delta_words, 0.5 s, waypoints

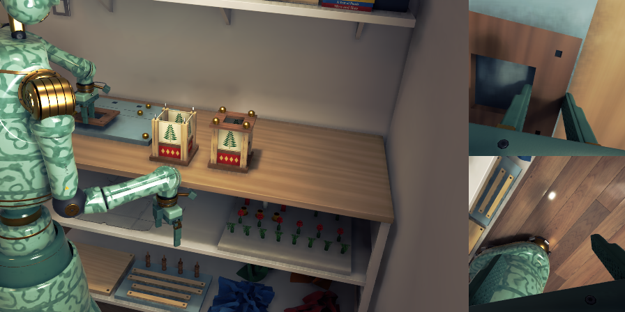R -163 945 1221, 0 100 0, 61 0 -79, 110. L -551 783 1742, 1 100 0, -25 0 -97, 39. Base. Camera 1625, 3 47 88, 100 -6 0

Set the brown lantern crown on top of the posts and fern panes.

R right 0 L right 53 up 97 near 31 ccw 1 close 10 B500500500
